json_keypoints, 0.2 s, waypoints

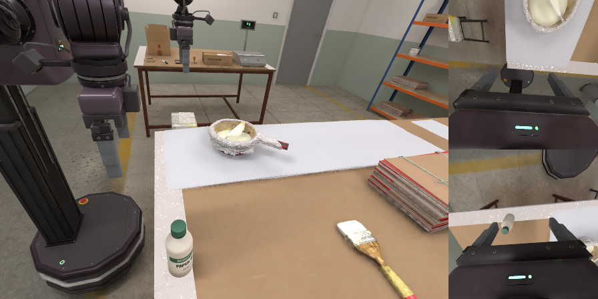R 345 -506 1081, 0 0 -100, 0 100 0, 110. L 509 -51 1123, 0 0 -100, 0 -100 0, 110. Camera 426 -853 1311, 26 78 -56, 96 -26 9
{"right": {"points": [345.2, -505.9, 1201.3, 345.0, -570.7, 1081.2, 345.2, -440.7, 1081.4]}, "left": {"points": [509.3, -50.8, 1243.0, 508.9, -115.6, 1122.9, 508.9, 14.4, 1123.1]}}

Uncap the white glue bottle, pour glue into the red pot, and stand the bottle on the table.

{}
